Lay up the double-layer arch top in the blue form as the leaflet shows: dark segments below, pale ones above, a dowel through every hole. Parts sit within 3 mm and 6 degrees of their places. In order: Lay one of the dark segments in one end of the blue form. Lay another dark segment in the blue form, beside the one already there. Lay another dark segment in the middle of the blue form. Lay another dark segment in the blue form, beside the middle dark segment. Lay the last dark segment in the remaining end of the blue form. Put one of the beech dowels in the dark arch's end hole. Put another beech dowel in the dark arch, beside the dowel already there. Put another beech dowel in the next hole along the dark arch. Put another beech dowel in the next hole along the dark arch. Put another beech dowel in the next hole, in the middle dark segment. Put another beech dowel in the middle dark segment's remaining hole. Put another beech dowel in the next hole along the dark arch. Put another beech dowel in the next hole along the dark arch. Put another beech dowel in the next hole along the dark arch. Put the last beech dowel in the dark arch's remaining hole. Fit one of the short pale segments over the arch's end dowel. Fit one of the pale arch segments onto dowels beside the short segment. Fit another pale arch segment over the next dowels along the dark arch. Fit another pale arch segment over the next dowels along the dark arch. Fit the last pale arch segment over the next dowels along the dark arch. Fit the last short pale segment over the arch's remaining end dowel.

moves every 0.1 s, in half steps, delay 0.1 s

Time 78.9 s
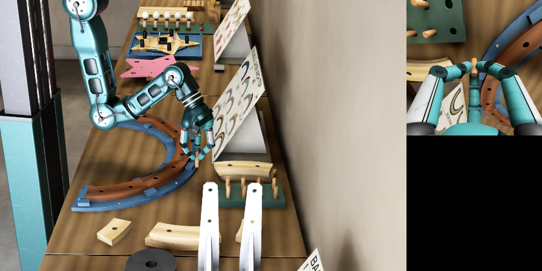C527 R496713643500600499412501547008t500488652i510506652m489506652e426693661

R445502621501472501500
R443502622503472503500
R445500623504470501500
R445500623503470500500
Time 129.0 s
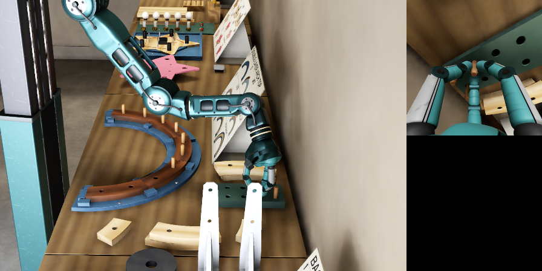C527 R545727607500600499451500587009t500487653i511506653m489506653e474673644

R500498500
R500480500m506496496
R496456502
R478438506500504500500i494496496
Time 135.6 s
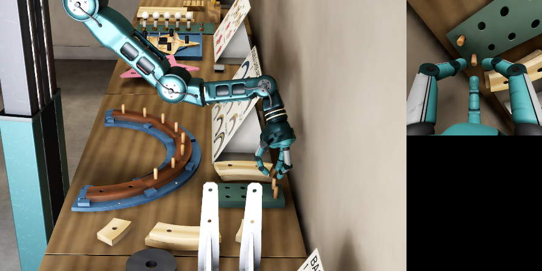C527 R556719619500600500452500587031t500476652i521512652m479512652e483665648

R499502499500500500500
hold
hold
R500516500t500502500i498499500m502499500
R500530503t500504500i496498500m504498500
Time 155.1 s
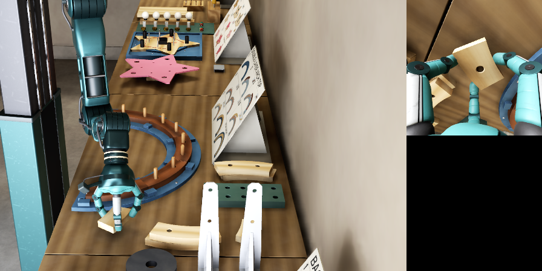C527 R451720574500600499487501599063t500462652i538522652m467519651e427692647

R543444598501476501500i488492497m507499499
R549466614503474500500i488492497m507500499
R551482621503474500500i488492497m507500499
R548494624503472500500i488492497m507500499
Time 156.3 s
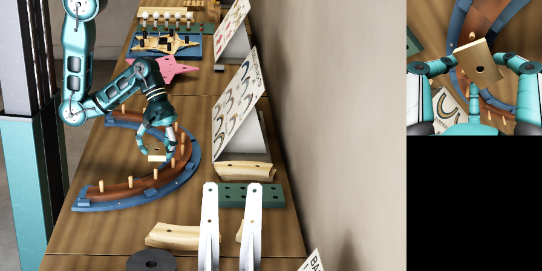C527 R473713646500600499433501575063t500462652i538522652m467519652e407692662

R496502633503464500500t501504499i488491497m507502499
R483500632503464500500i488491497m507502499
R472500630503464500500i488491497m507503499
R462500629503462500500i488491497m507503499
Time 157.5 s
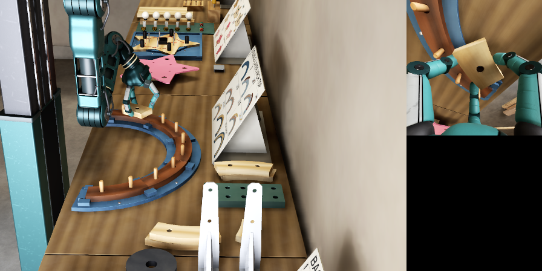C527 R448714722504600503400505497063t500462652i538522652m467519652e422693665

R440500611496462507500i488490497m507503499
R448502597496466507500i488490497m507503499
R456508579499470504500i488490497m507503499
R469518553500478503500i488490497m507503499
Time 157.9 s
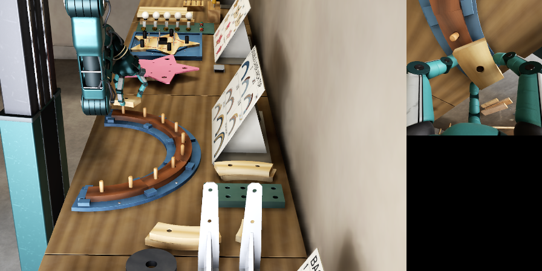C527 R436714742500600499404500473063t500462652i538522652m467519652e421691681

R483526530501484501500i488490497m507503499
R493520513i488490497m507503499
Ri488490497m507503499
R500502500i488490497m507503499
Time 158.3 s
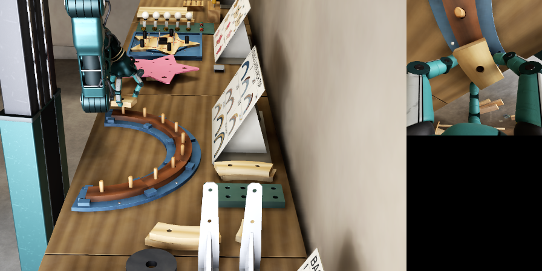C527 R434718746500600500406500466063t500462652i538522652m467519652e420691682

Ri488490497m507503499
Ri488490497m507503499
R501504501i488490497m507503499
R501508501500498500500i488490497m507503499
R501512501i489490497m507503499
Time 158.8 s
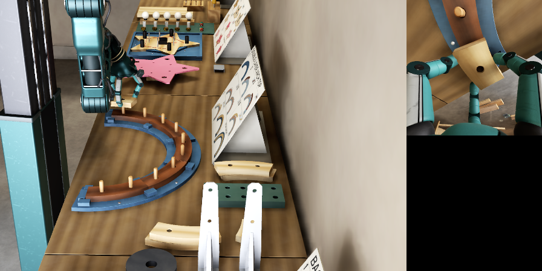C527 R434719746500600500406500466063t500462652i538522652m467519652e420691681

R500512500i489490497m507503499
R501512499i489489497m507503499
R500512500i489489497m507503499
R500512500i489489497m507503499
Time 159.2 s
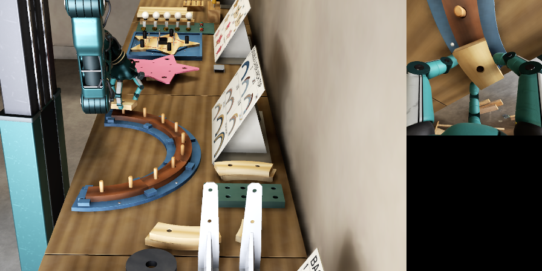C527 R434721746500600500406500466063t500462652i538522652m467519652e420691680

R500510500i489489497m507503499
R500510500i489489497m507503499
R500512500i489489497m507503499
R500512500i489489497m506503499
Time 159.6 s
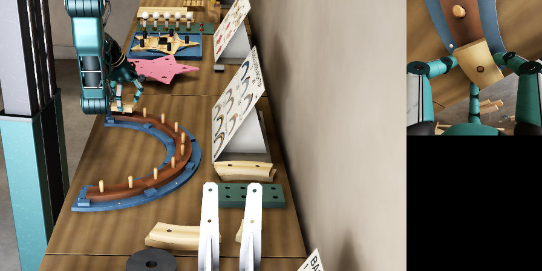C527 R434724746500600500406500466063t500462652i538522652m467519652e420691679

R500512500i489489497m506503499
R500512500i489489497m507503499
R501512499i489489497m507503499
R501510499i489489497m507503499
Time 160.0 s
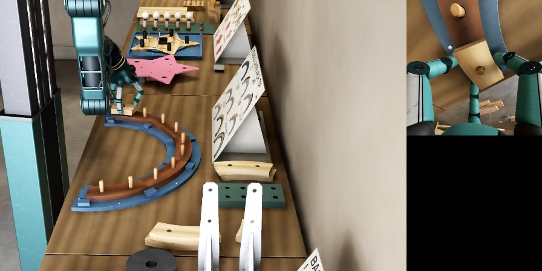C527 R434726746500600500406500466063t500462652i538522652m467519652e421692678

R500506500i489489497m507503499
Ri489489497m507503499
Ri489489497m506503499
Ri489489497m506503499
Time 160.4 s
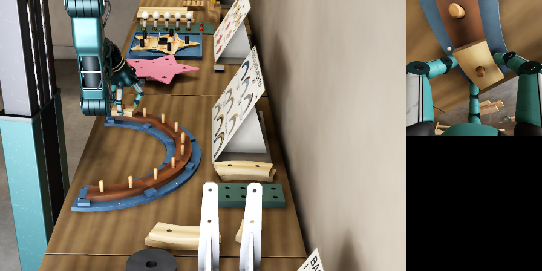C527 R434727746500600500406500466064t500462651i539522652m467519651e421692678

Rt500503499i492492498m504502499
R500504500t500501500i498498500m501501500
Rt500499500i501500500m499500500
Rt500498500m499501500
R499500499t500497500i501501500m498501500
R499496499t500497500i502501500m497502500
R500486500t500492500i505503500m493504500
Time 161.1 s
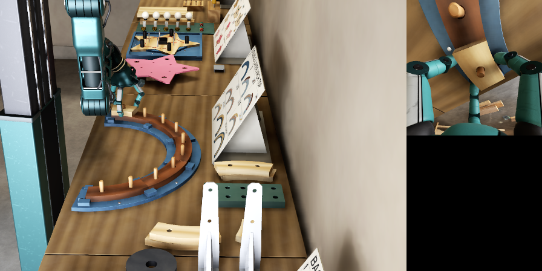C527 R434727746500600500406500466068t500460652i540523652m466520651e421692678

R500468500t500487501i510506500m488507501
R504452493500502500500t500487501m489507501
R517454461500516500500i504503500
R533466427500530500500
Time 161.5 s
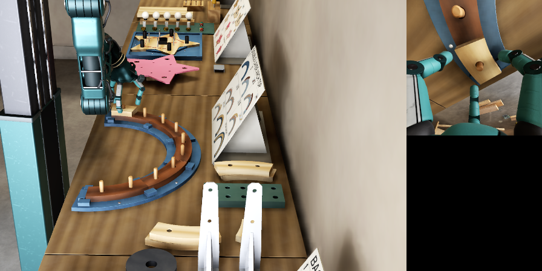C527 R435720745500600500406500467092t500447653i549528652m455526652e421691679

R545482397501538499500i499499500
R548494381503540497500
R550500374504542496500
R548500375504544496500
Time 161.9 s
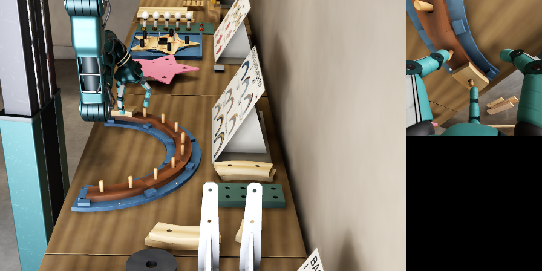C527 R444717724501600502400501493094t500445653i548528652m453527652e421693662

R550500377501546496500
R548502378499550499500
R547502377494554503500
R547502377495556506500
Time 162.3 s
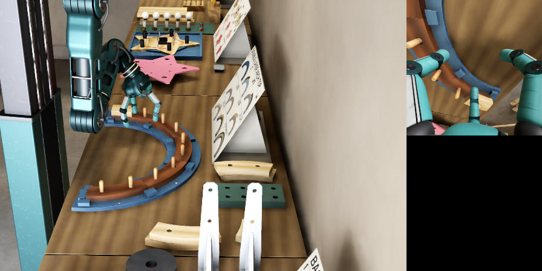C527 R454717698503600503404502527094t500445653i548528652m453527652e415691646

R544500380496556504500
R543502384496554502500
R542502385496552502500
R539500386497550500500
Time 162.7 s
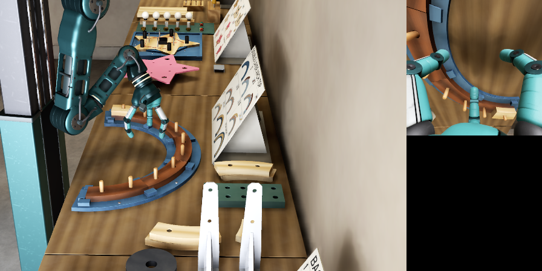C527 R463717671499600501424499565094t500445653i548528652m453527652e402690649

R539500383499552499500
R540500381497554497500
R541500377496556499500
R543500373497558500500
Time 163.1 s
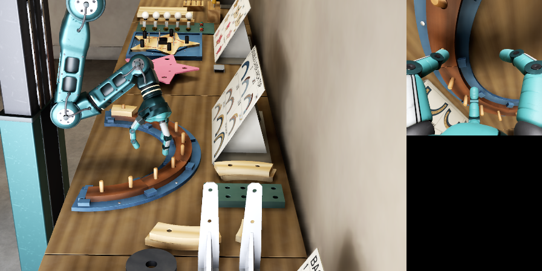C527 R471717646500600501454499589094t500445653i548528652m453527652e406692662

R541500371497560500500
R540500370497562500500
R538500369497564500500
R538500369497564500500
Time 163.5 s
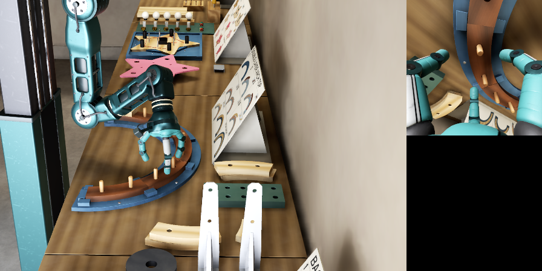C527 R478717623500600502490499600094t500445653i548528652m453527652e426693660

R538500369497564500500
R538500369496566502500
R537500367497568500500
R537498370497568500500
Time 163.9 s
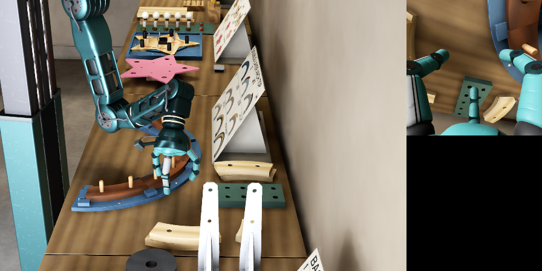C527 R485717597500600501536499593094t500445653i548528652m453527652e445688644

R534498370497568500500
R533498374499566501500
R529502384497562500500
R527506402497554500500
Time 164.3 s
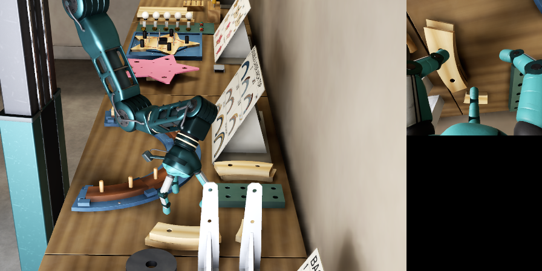C527 R492717571500600501575500566094t500445653i548528652m453527652e460674624

R519516430499542499500
R511526459499528499500
R504526484499516499500
R501512496
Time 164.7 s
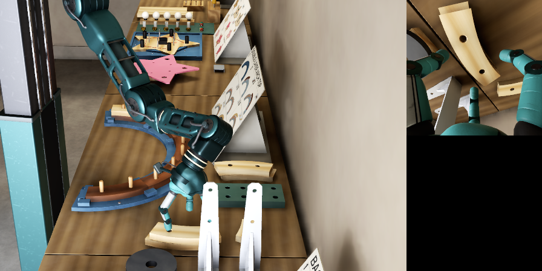C527 R495721558500600501590500544094t500445653i548528652m453527652e466663614

hold
hold
R500500500m501500500
R493506496t500505500i496497500m504498500
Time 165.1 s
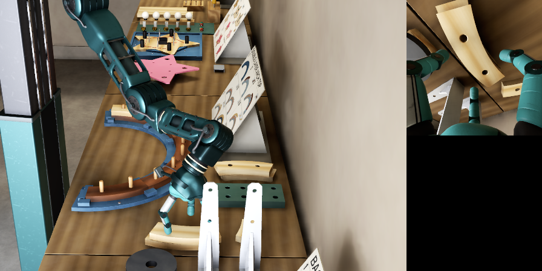C527 R495722558500600500590500543094t500445653i548528652m453527652e466663614

R486512492
R487518493499500501500t500501500i499499500m501499500
R494522497t500504500i494497500m506496500
R500524500t500501500i499499500m501500500
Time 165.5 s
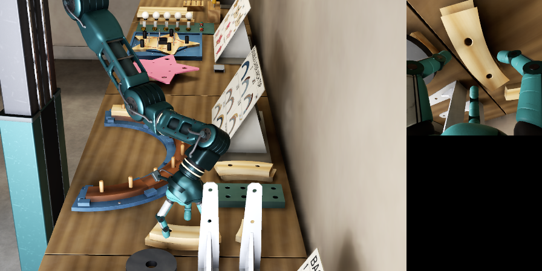C527 R492726556500600500590500543084t500449653i544525652m457525652e465663613

R501524501t500504500i495497500m504497500
R501520501t500499500i501500500m498501500
R500514500t500499500
hold
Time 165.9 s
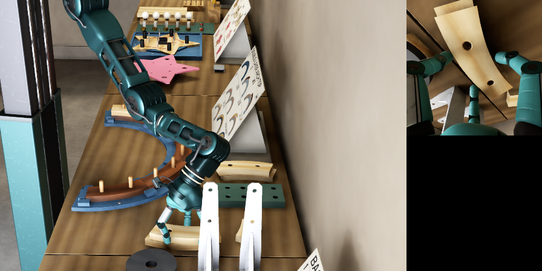C527 R493730557500600500590500543083t500450653i543525653m457525652e465663613

hold
R500500500
hold
Rt500503500i498499500m502499500
Rt500508500i493496500m507496500
Rt500512500i490494500m510494500
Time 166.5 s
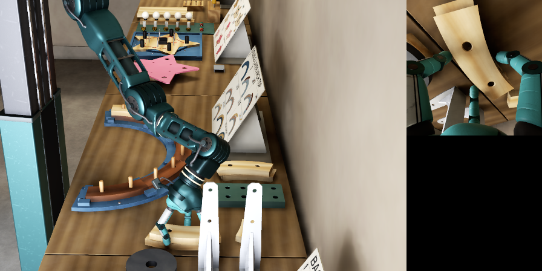C527 R493730556500600499590500543079t500452653i542524653m458524652e465663613

Rt500502500i498499500m502499500
Rt500504499i494497499m506497499
Rt500506498i490494498m508495498
Rt500508498i488493497m511494497
